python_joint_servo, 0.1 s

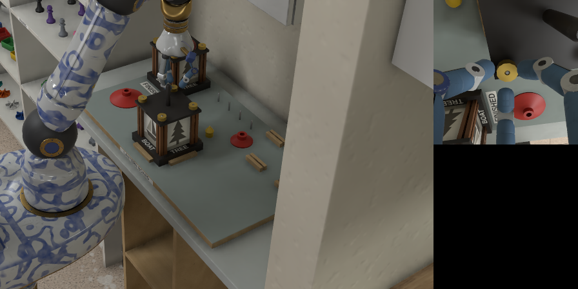R joints 22 24 51 105 -22 64 -103, 452 129 166, -4 -4 -100, -78 62 1, 26, tips 0 -21 147, 18 11 146, -18 10 147. Torso joints 549. Base. Camera -397 -1144 1173, 49 62 -62, 81 -58 5
arm.servo_j([0.383, 0.425, 0.896, 1.839, -0.383, 1.120, -1.806])
arm.gripper.move(0.026)
arm.move_thumb(0.000, -0.021, 0.147)
arm.move_index(0.018, 0.011, 0.146)
arm.move_middle(-0.018, 0.010, 0.147)
torso.move(0.549)
base.move(0.000, 0.000, 0.000)

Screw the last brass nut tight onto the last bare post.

arm.servo_j([0.459, 0.468, 1.010, 1.847, -0.456, 1.135, -2.265])
